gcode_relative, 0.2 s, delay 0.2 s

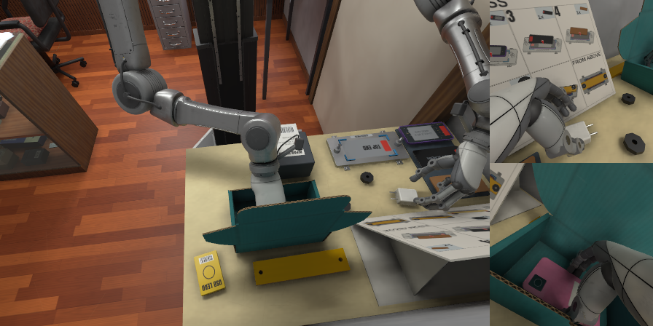R 604 -7 819, 2 3 -100, 99 -10 2, 65, tips 11 7 134, 25 87 135, 7 88 135, -11 47 60. L 628 360 859, -14 -45 -88, -94 34 -2, 49, tips 13 -18 134, 26 -84 135, 6 -83 135, -10 -43 71. Base. Camera 810 -116 1423, -54 10 -84, 22 98 -2

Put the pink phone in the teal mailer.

T1 G91 G1 X0.0 Y0.0 Z0.0 A0.0 B0.0 C0.0 S67.0
T1 M100 (thumb) 0.0 -1.1 -1.1
T1 M100 (index) 0.1 2.2 0.1
T1 M100 (middle) 0.0 2.1 0.0
T2 G91 G1 X-1.1 Y-3.2 Z-13.3 A-0.1 B0.0 C0.5 S49.4
